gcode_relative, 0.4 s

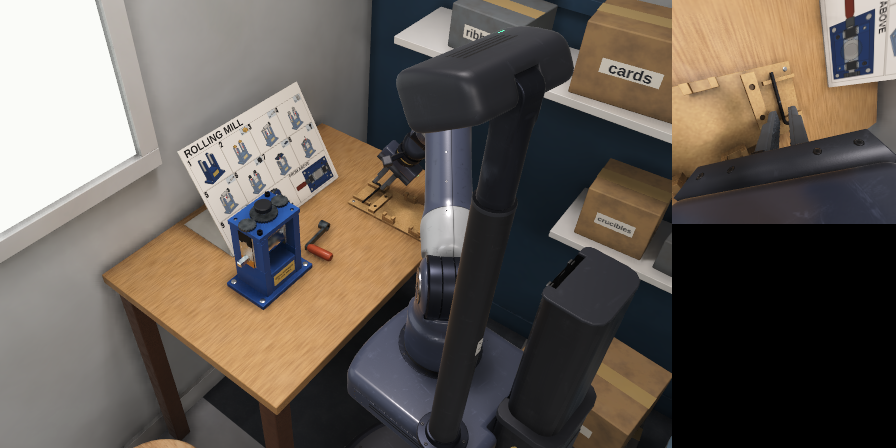R 536 -377 65, 49 17 -86, 85 12 51, 15. Base. Camera -315 681 1171, 51 -52 -68, -72 -69 0

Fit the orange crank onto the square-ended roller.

G91 G1 X-8.0 Y43.7 Z7.8 A-7.6 B2.4 C12.5 S45.5
